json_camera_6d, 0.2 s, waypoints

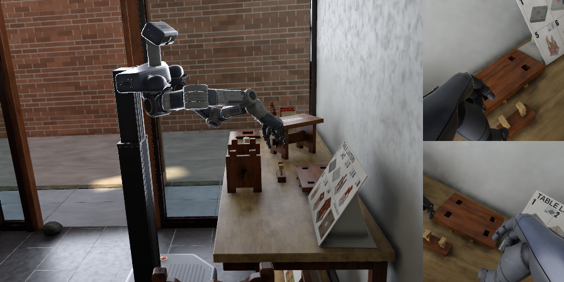R 278 -14 1827, 7 86 51, 100 -3 -9, 35, tips 15 13 125, 15 81 125, 6 44 75, -10 40 66, -22 39 60. L 324 24 2031, 3 100 -3, -94 4 33, 35, tips 15 -13 125, 16 -81 125, 6 -43 74, -10 -40 66, -21 -39 60. Base. Camera 1565, -6 -96 -28
{"right": {"position": [0.278, -0.014, 1.827], "rotation": [0.059, -0.516, 0.855, 0.995, -0.033, -0.089], "gripper": 0.035, "thumb": [0.015, 0.013, 0.125], "index": [0.015, 0.081, 0.125], "middle": [0.006, 0.044, 0.075], "ring": [-0.010, 0.040, 0.066], "little": [-0.022, 0.039, 0.060]}, "left": {"position": [0.324, 0.024, 2.031], "rotation": [-0.335, -0.015, -0.942, -0.942, 0.040, 0.334], "gripper": 0.035, "thumb": [0.015, -0.013, 0.125], "index": [0.016, -0.081, 0.125], "middle": [0.006, -0.043, 0.074], "ring": [-0.010, -0.040, 0.066], "little": [-0.021, -0.039, 0.060]}, "base": [0.000, 0.000, 0.000]}

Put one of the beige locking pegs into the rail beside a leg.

{"right": {"position": [0.278, -0.014, 1.827], "rotation": [0.059, -0.516, 0.854, 0.995, -0.033, -0.089], "gripper": 0.035, "thumb": [0.015, 0.013, 0.125], "index": [0.015, 0.082, 0.125], "middle": [0.006, 0.044, 0.075], "ring": [-0.010, 0.041, 0.066], "little": [-0.021, 0.039, 0.060]}, "left": {"position": [0.333, 0.045, 2.039], "rotation": [-0.203, 0.007, -0.979, -0.978, 0.038, 0.204], "gripper": 0.035, "thumb": [0.015, -0.013, 0.125], "index": [0.016, -0.082, 0.125], "middle": [0.007, -0.043, 0.075], "ring": [-0.010, -0.040, 0.067], "little": [-0.021, -0.039, 0.060]}, "base": [0.000, 0.000, 0.000]}
